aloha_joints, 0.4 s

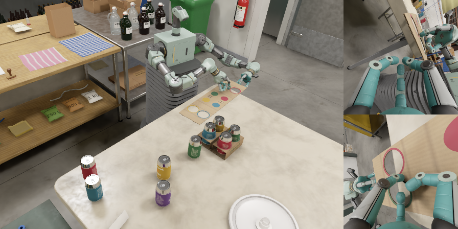R joints 78 12 -73 110 -153 91 17, 510 123 935, 43 51 -74, -48 -56 -67, 10, tips 0 1 146, 16 10 109, -16 9 109. L joints 20 50 -4 90 -88 95 -98, 479 289 880, 24 -93 -27, 7 -27 96, 10, tips 0 13 146, 11 -7 147, -11 -6 147. Torso joints 274. Base. Camera 1589 -1229 2012, -61 48 -63, 59 81 5
[0.344, 0.876, -0.072, 1.565, -1.532, 1.652, -1.713, 0.07, 0.000, 0.013, 0.146, 0.011, -0.007, 0.147, -0.011, -0.006, 0.147, 1.360, 0.217, -1.274, 1.921, -2.672, 1.592, 0.298, 0.07, 0.000, 0.001, 0.146, 0.016, 0.010, 0.109, -0.016, 0.009, 0.109, 0.274, 0.000, 0.000, 0.000]

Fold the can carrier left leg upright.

[0.342, 0.877, -0.071, 1.568, -1.532, 1.651, -1.710, 0.07, 0.000, 0.013, 0.146, 0.012, -0.007, 0.147, -0.011, -0.006, 0.147, 1.352, 0.268, -1.207, 1.883, -2.472, 1.438, 0.080, 0.07, 0.000, 0.001, 0.146, 0.017, 0.010, 0.109, -0.016, 0.009, 0.109, 0.274, 0.000, 0.000, 0.000]
